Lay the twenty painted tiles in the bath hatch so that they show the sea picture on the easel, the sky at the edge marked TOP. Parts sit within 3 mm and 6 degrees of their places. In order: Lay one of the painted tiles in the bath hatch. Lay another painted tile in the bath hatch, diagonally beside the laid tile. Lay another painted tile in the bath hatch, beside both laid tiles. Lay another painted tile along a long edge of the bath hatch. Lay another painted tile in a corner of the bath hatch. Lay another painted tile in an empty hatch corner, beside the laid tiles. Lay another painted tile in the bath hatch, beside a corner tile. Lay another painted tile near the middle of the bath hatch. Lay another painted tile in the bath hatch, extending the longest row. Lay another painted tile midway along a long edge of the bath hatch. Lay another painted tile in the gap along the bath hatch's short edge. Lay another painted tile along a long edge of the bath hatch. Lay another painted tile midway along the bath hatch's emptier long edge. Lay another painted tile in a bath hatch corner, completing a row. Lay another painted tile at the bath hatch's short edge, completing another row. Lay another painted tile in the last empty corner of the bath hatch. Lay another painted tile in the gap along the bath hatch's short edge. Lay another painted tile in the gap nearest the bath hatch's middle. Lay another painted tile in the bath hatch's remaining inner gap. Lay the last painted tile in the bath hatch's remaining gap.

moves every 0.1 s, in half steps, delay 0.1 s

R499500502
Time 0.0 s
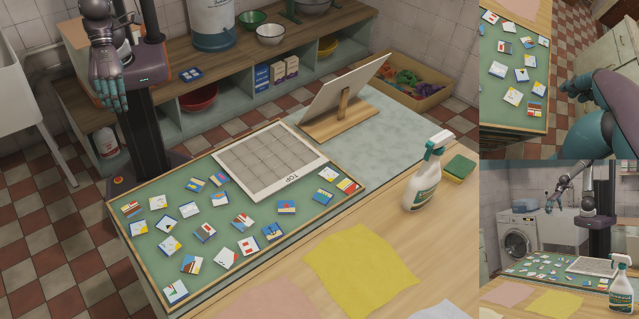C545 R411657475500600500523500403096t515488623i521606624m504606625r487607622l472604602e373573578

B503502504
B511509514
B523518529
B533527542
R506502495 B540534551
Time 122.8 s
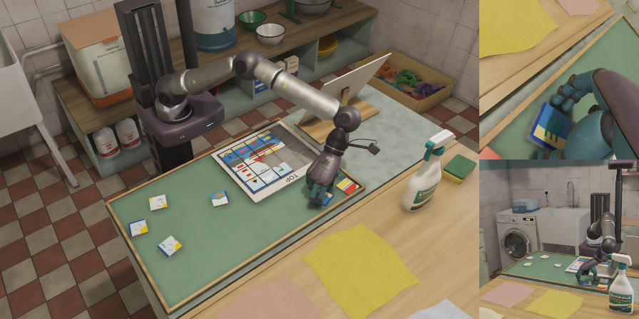C545 R552730439499600499438498422047t515515624i524578625m506578625r490541566l478539559e500665519

Rt500502500i500501500m500501500
Rt501509499i499499500m500499499r500500498l500500498
Rt502516497i499496499m499496498r500500497l501500497
R497498500t502516497i499493499m499494498
R496490499t502518497i499490499m500490498r500500497l501501497
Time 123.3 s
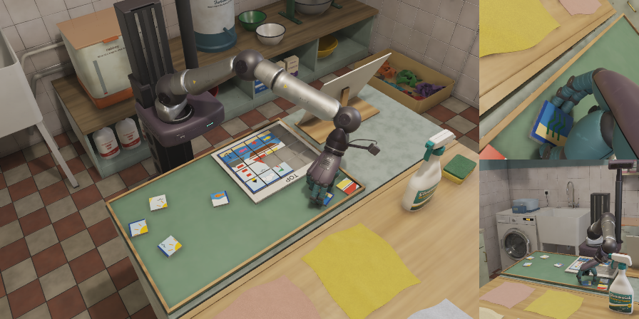C545 R553731439499600499438499422046t515517624i524578626m506578625r490541564l479539557e500665519

R494480501i499489498r500500497
R488468506500496500500t501517497l500500498
R478458516500490500500r500500497l500500498
R455456536500480500500t501518497i500491499l500500498
R434458557500468500500
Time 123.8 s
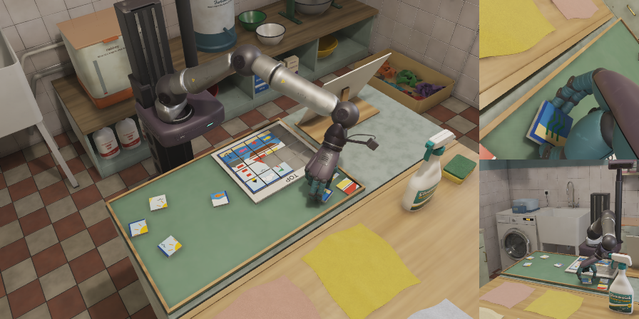C545 R549725441499600499442498419045t515517624i524576625m507577625r490540559l479540554e497658523

R411462580500458500500r500501498l500501498
R398470598501448498500
R393476614503440500500
R395486631503434500500r500501499l500501499
R406494647503428500500
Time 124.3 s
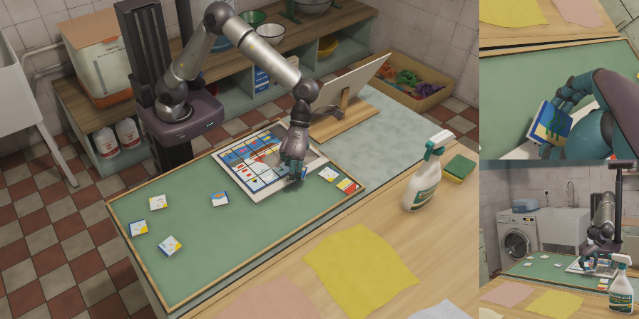C545 R530718461500600499475499403045t515517624i524577625m507577625r490541557l478541552e473630542

R426500660504426501500
R450504668503424502500r499501499
R476506673503424502500
R497512672503426502500
R512520655504434501500
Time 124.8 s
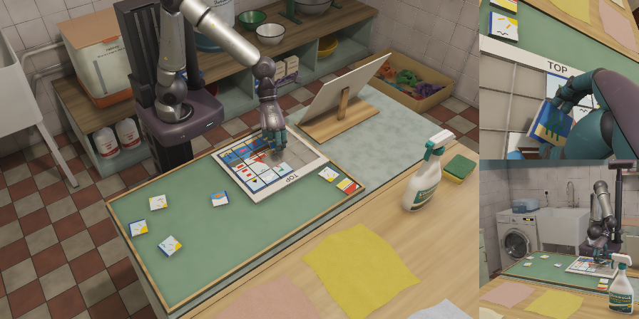C545 R521719496500600500529501404045t515517624i524577625m507577625r490543556l478542551e442619550

R517528629503444500500
R517530593502460501500
R510526560502476501500
R504516531502488501500
hold
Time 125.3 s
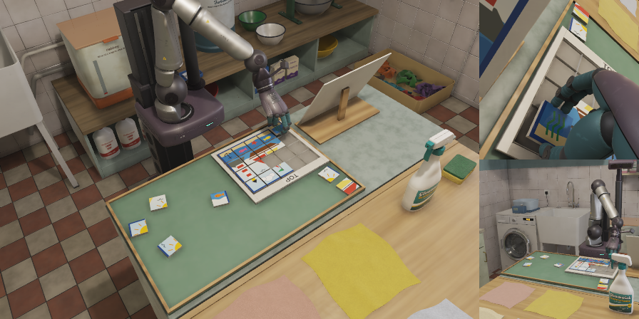C545 R524724515499600501554502416045t515517624i524577625m507577625r489543556l478542551e438619551

hold
hold
R500506500
R499510502
R499512502
R499512502t501514498i499493499m499494498
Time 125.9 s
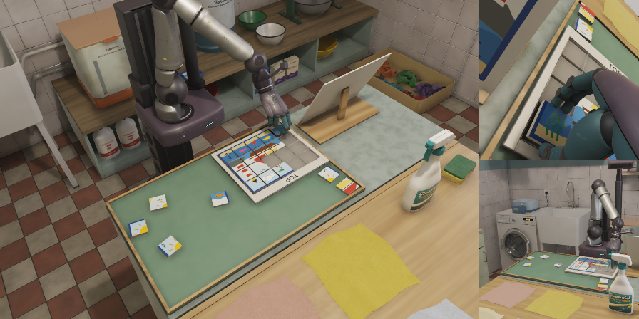C545 R524726515498600502555502417045t515517624i524577625m507577625r489543556l478542551e439619551

Rt500505500i500498500m500498500
Rt500499500i500501500m500501500
Rt500497500i500503500m500503500
Rt500495500i500505500m500505500
Rt500494500i500506500m500506500r500499502l501498502
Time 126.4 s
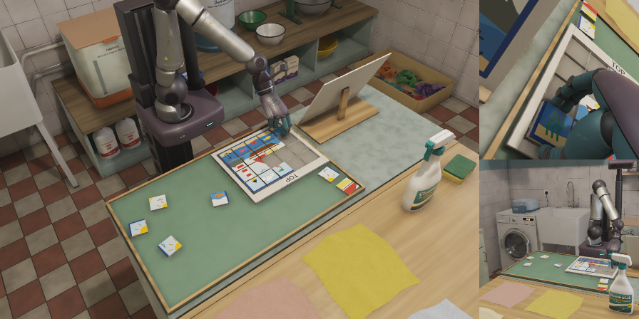C545 R525727516499600502555502417049t515514624i524579626m507579625r489543556l478542551e441619551

Rt500497500i500504500m500504500r500498506l500499503
Rm500501500r500499505l501498506
R498498499r500499503l500499503
R498490499r500500502l501498503
R497478498r500500502l501499503
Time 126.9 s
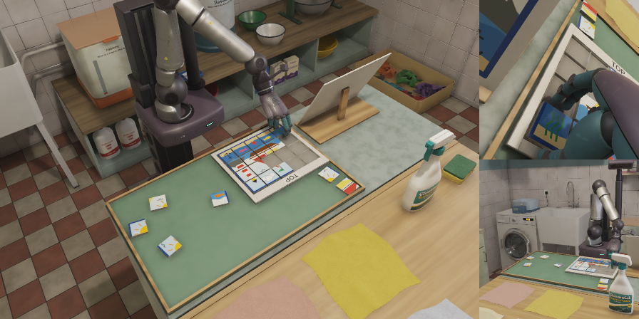C545 R525727516499600502555502417058t515510624i524583626m507583625r490541561l478540556e441619551

R493466492
R489460482r500500502
R476464456498504499500r500500502
R462472428498508499500l500500501
R443482396498514499500r500500502
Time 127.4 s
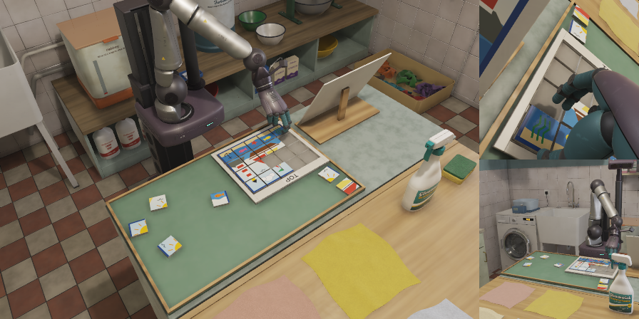C545 R523721513499600501555502416058t515510624i524583626m507583626r490541564l479539559e436618550

R430486374498516499500
R422492362498516499500
R416494360498516499500
R412496362498516499500
R409496365498518499500
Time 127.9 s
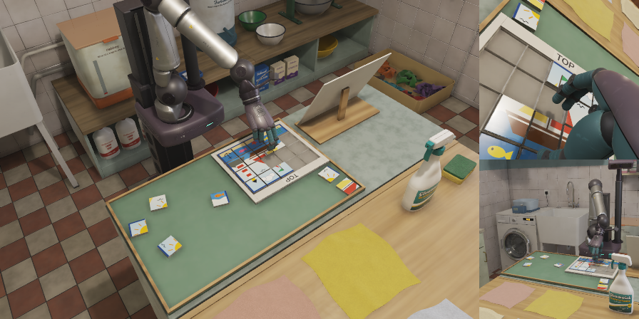C545 R510719488500600501546501411058t515510624i524583626m507583626r490541566l479539560e432618549

R405498367498518499500
R403502370496518499500
R399506372496518499500
R398510380496516499500
R406520393497514500500
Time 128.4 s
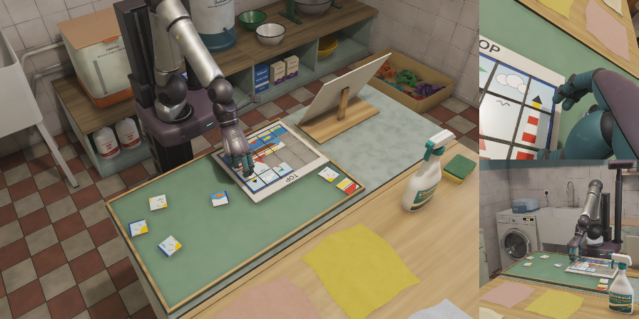C545 R488719457501600500533499406058t515510624i524583626m507583626r490541566l479539560e439619545

R418528410497512500500
R440532434497510500500
R460528457
R479518479
R489508492
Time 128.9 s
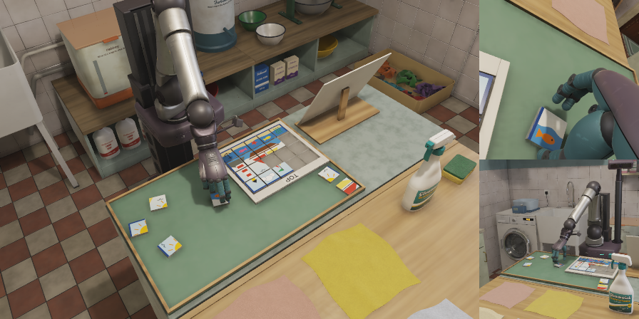C545 R475724442500600498526498403058t515510624i524583626m507583626r490541566l479539560e443620536

hold
hold
hold
R499514502
R499528502
R499532502500502500500
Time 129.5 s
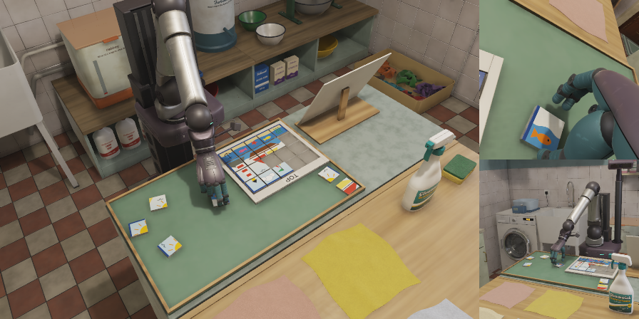C545 R474726441500600498526498403058t515510624i524583626m507583626r490541566l479539560e444621535

R499524502t500506500i499494500m500494500
R499514502t500512500i499488500m500488500
Ri500488500m500488500
Rt500503500i500500499m500499500
Rt501510498i500500499m499499498r500500498l500501498
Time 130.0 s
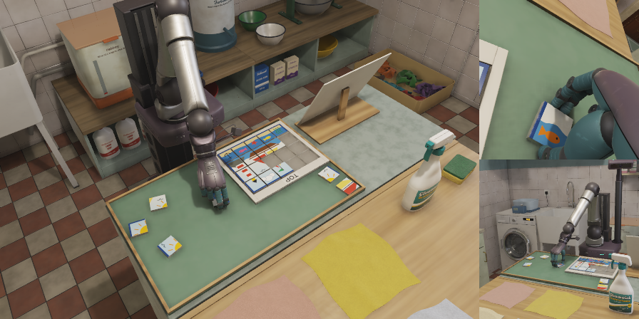C545 R474730441500600498525498403046t515514625i524576626m507575626r490541566l479539560e446621532

Rt501517497i499497499m499496497r500500497l501500497
R499500502t501518497i499494499m499493497l501501497
R500492500t501518497i499491499m500490498r500500497l501501497
R500482500r500500497
R504468505500498500500l500500498
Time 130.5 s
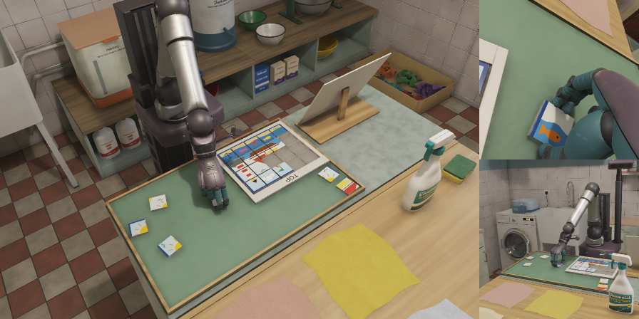C545 R474731441500600498525498403045t515517624i523577625m506577625r490541563l479540556e446622532

R509458514t500517497r500500497l500500498
R529456535500494500500
R549458555503492500500r500501497l500501498
R572462580504488501500
R587466597504486501500
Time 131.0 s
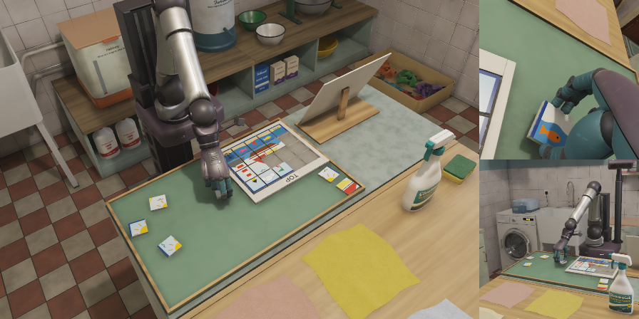C545 R480722447500600499528499404045t515516624i523577625m506576625r490541559l478540553e442619541

R598476610504484501500r500501498l500501498
R601486612504484501500
R602492613504482501500
R602496613504482501500
R602500613504482501500
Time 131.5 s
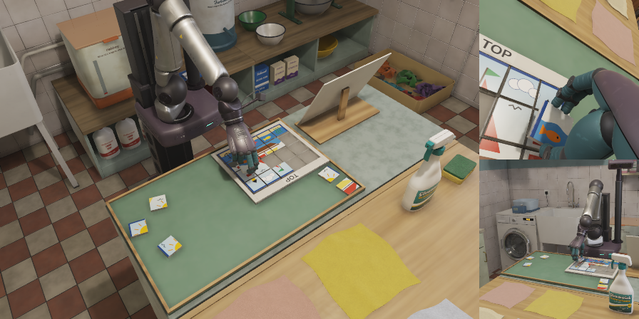C545 R498719467499600502538502408045t515516624i523577625m506576625r490542556l478542551e437618547

R602502613504484501500
R602502613503484502500
R599506611503484502500
R589514601504484501500
R576522585504486501500
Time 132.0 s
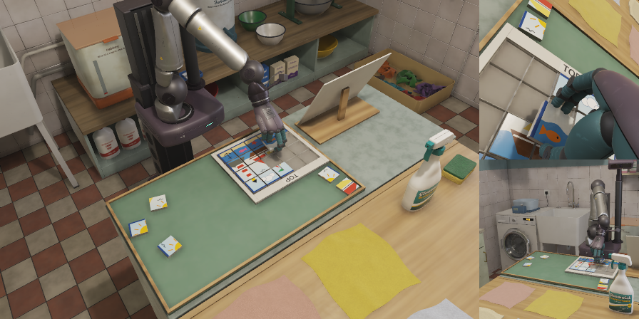C545 R520719491497600504549505413045t515517624i523577625m506576625r490542556l478542551e441619549

R555528562504490501500e547510514
R536526542
R517518521
R506508509
hold
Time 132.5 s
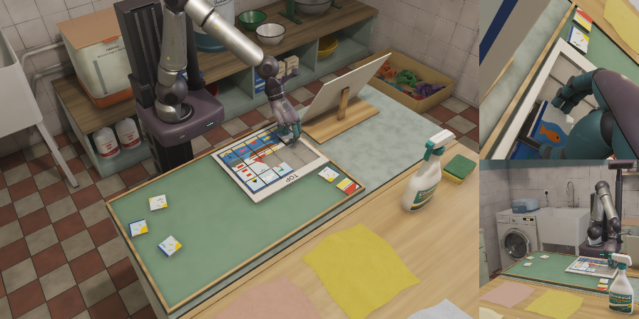C545 R532724504496600506555507417045t515517624i523577625m506576625r490542556l478542551e449621551

hold
hold
R500504500500498500500
R500508500500496500500
R500510500
R497510500t500513498i500494499m500493498r500501499
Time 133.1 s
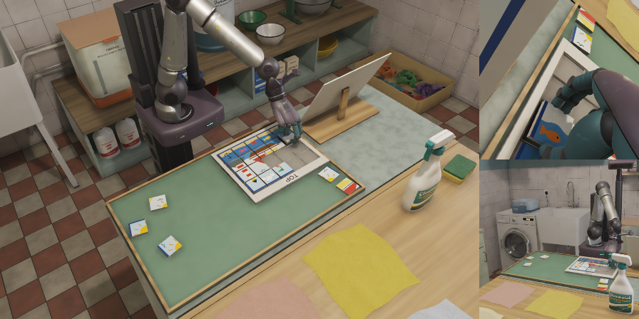C545 R532725504496600506556507417045t515517624i523577625m506576625r490542556l478542551e450621551

Rt500504500i500498500m500498500r500501500
Rt500499500i500501500m500501500r500499500
R497500500t500497500i500503500m500503500r500499500
Rt500496500i500505500m500505500
Rt500495500i500506500m500506500r500499504l500499504
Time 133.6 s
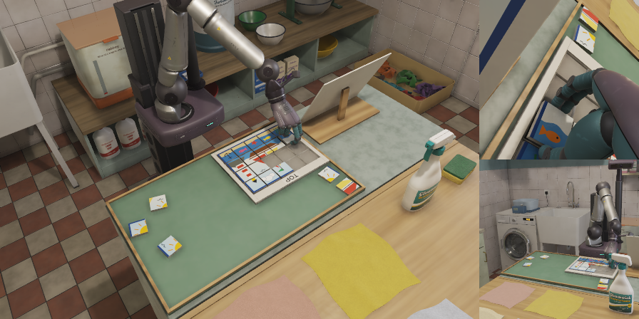C545 R532727504496600506556507418049t514514624i524578625m506578625r490542556l478542551e451621551

Rt500497500i500503500m500504500l500499503
Rr500499508l501498506
Rl500500503
R497488500l500500503
R497478500r500500502l500500502
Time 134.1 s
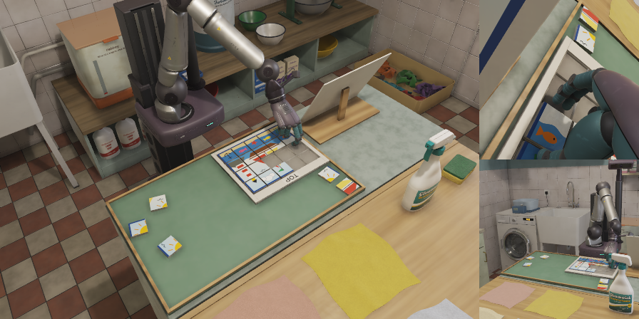C545 R532727504496600506556507418058t514510624i524583625m507583625r490540563l478540556e451621551

R491466496500504500500
R481462488500508500500r500500501
R459468471498518499500l501500501
R435476453498528499500
R407486431498540499500
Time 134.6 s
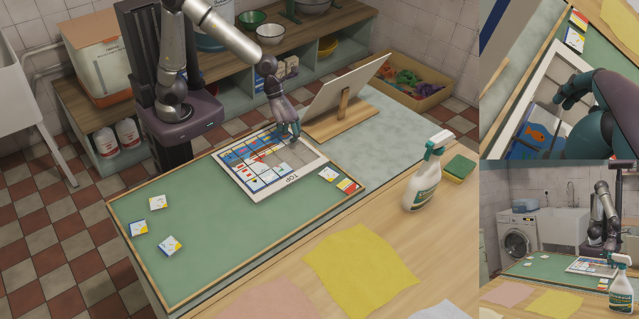C545 R530721502496600506553507415058t514510624i524583625m507583625r490540566l478540558e446620551

R384490414498550499500l500499501
R372494407496556499500
R367494404497558500500
R366496405497560500500
R366496403497560500500
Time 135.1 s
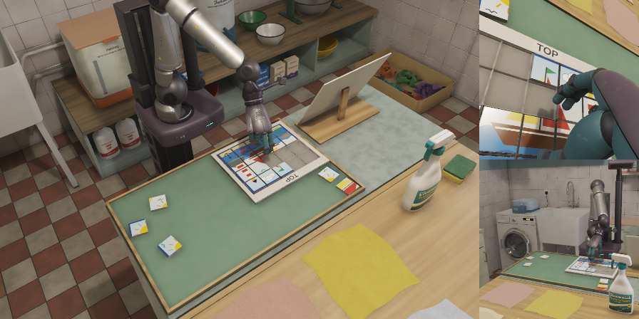C545 R505719483499600505517505402058t514510624i524583625m507583625r490540566l479539560e435618550

R364498404496560502500
R366496403496558502500
R367498404496558502500
R367498404496558502500
R367500404496560502500
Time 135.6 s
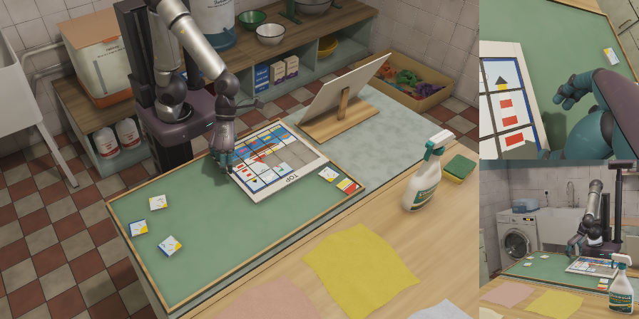C545 R477719463501600503474503404058t514510624i524583625m507583625r490540566l479539560e437619548

R367500404496560502500e573512470
R367500404496560502500
R367500404496558502500
R366502403496558502500
R366504403498558503500
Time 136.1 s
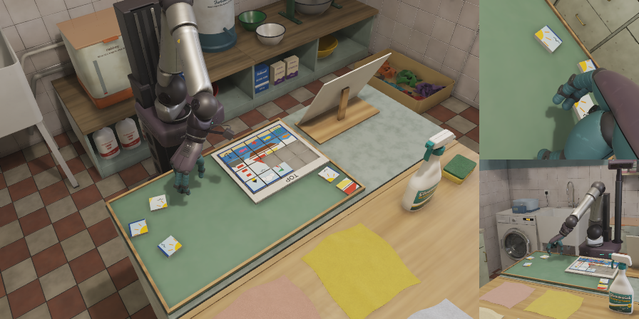C545 R452719444501600501439501421058t514510624i524583625m507583625r490540566l479539560e450621542

R367506404498558503500
R370508406498558503500
R381518415498552503500
R399528428499544502500
R426532449499532502500
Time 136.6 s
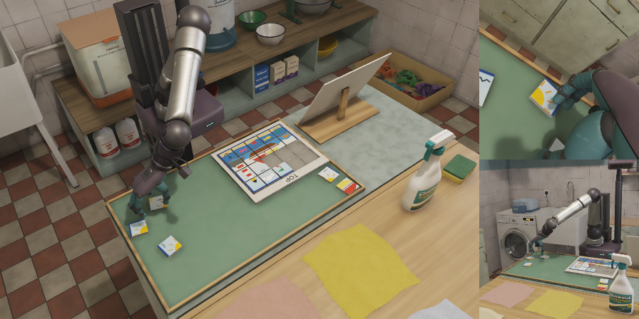C545 R423721423499600500411499455058t514510624i524583625m507583625r490540566l479539560e463633514

R450528467499522502500
R474518485
hold
hold
hold
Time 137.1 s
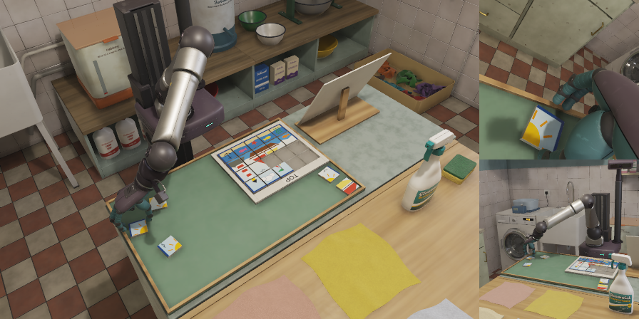C545 R415726417498600500406498467058t514510624i524583625m507583625r490540566l479539560e464638507

hold
hold
hold
R502500501
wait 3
R494494501506500479500
R493490500514500463500
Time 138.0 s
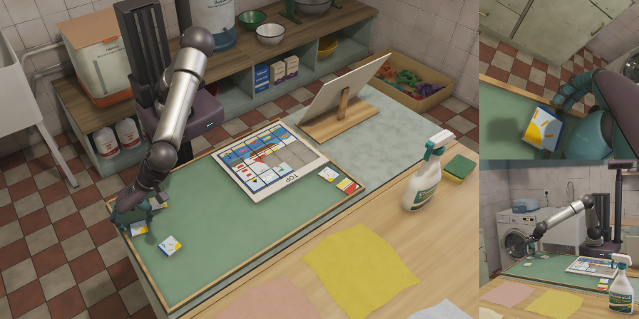C545 R415726417498600500406498467058t514510624i524583625m507583625r490540566l479539560e464638507

R490496500512500464500
R496508499507500478500
R500514500
R503514502
R508508506
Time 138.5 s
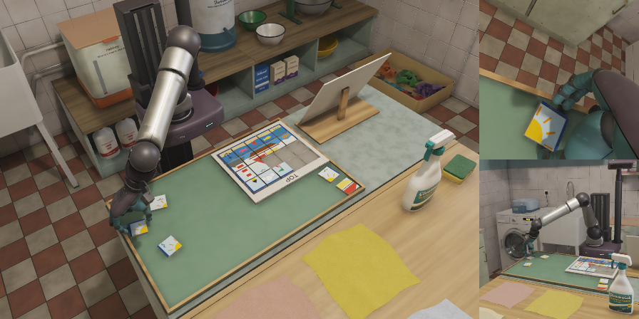C545 R415727417516599506407517467058t514510624i524583625m507583625r490540566l479539560e455636504

R518504509
R524500511
R527498511
R518496509
R509490504
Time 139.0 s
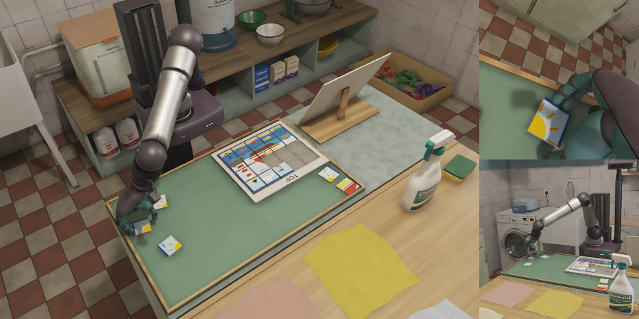C545 R420727418516599506407517467058t514510624i524583625m507584625r490540566l479539560e457635506

R500482503
R499478502498500503500
R499488502493500520500
R499500502488500536500
R502506501489500534500
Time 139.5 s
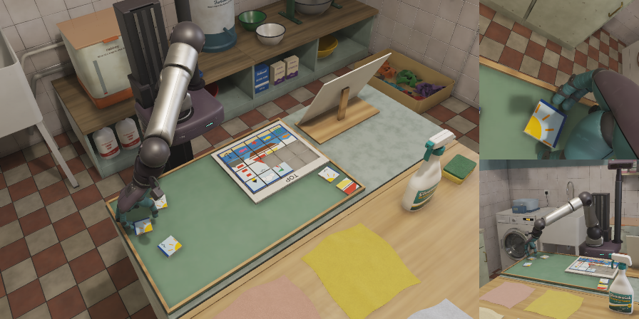C545 R420725419510599504406511467058t514510624i524583625m507584625r490540566l479539560e458635507

hold
hold
hold
hold
R494510501
R490518500
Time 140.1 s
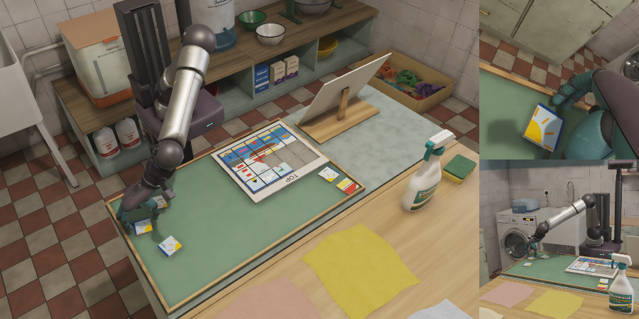C545 R419726418498600500406498467058t514510624i524583625m507584625r490540566l479539560e465637509

R490524500
R493524500
R497520500
R499516502t501506500i500494500m500494500
Rt501512500i500488500m500488500
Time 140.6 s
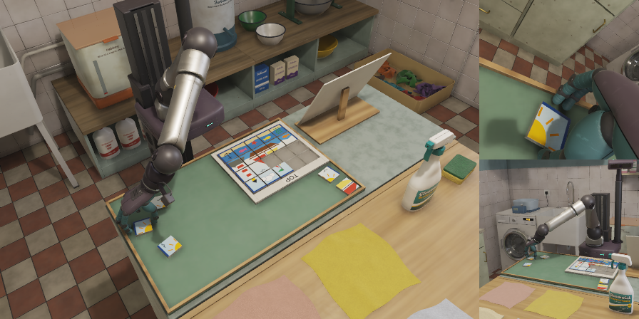C545 R418730418498600500406498467058t514510624i524582625m507583625r490540566l479539560e466639506

Rt500512500i500488500m500488500
Ri500495500m500495500
R497504500t501504499i500499499m500499499
Rt501511498i499497499m500496498r500500498l500501498
Rt502517497i499493498m499493497r500500497l501500497
Rt502519498i499492499m499492498
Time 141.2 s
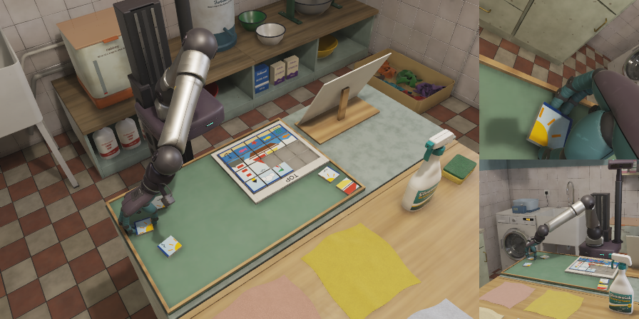C545 R418731418499600500406499467047t514513624i524575625m507575625r490540566l479539559e466639506

R497500500t502519497i499491499m499492498r500500497l501501497
R497492500r500500497l501500498
R499482502499498502500m500492498l500500498
R504470505499494502500r500500497l500500498
R516460512500486500500
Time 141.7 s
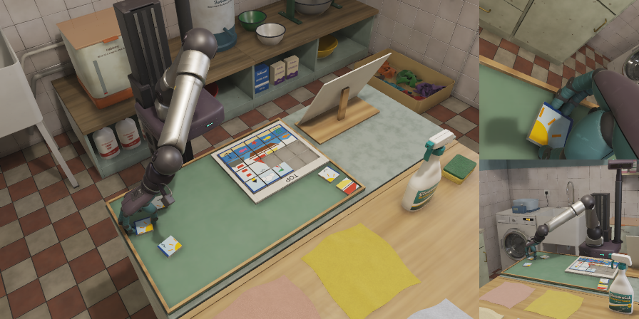C545 R418730418498600500406498467045t515515624i523574625m506575625r490540561l479539555e466639507

R540458523500468500500r500501497l500501498
R569458535500448500500
R600462551499424502500
R623468563499406502500t501518497r499501498l500501499
R637478572500396500500
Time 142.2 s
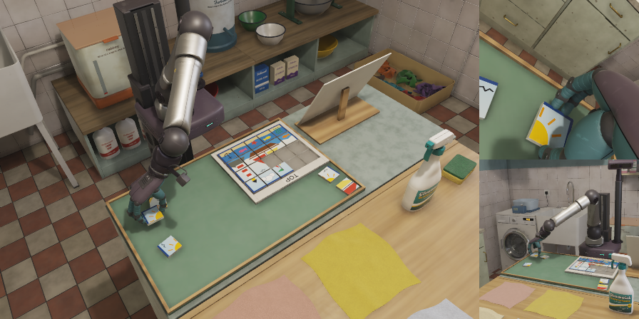C545 R431721424498600499422497437045t515515624i523575625m506575625r491541558l479540552e459627525

R643486574500392500500
R644492572500390500500
R643496574498392499500r500502499l500501499
R635496570498396499500
R626496566498402499500
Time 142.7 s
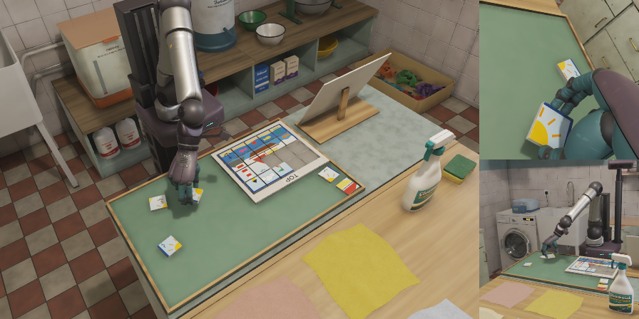C545 R458719438499600497481497402045t515515624i523574625m506575625r490542556l478541551e445620539

R618496560498408499500
R610496556500414497500
R609498555500418497500
R612498555500416497500
R618498557500410497500
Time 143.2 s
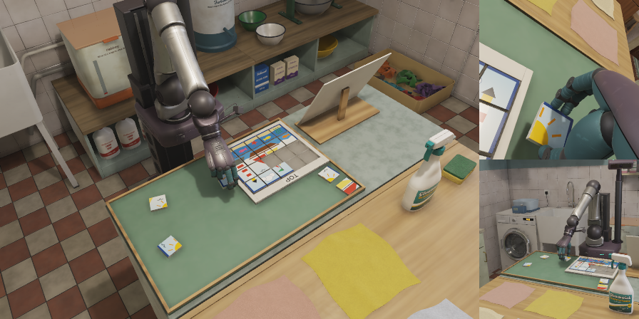C545 R485719452501600496551497414045t515515624i523574625m506575625r490543556l478542551e435619541

R627498561501404496500
R634498565501398496500
R642500568504394495500
R645500570504390495500t500518497
R645502570504390495500
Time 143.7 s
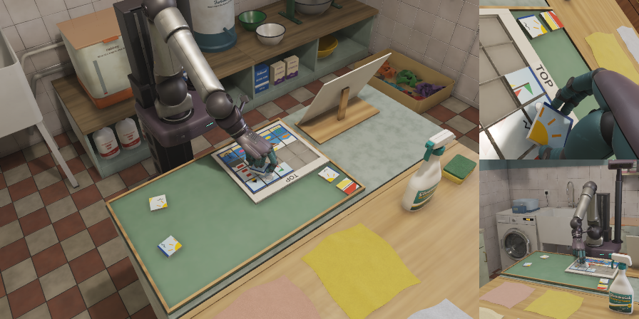C545 R509719464502600497592497461045t515515624i523574625m506575625r490543556l478542551e437620532

R644502572504390495500
R633510566504398495500
R616520559502410497500
R589526545502432497500
R561528532502452497500
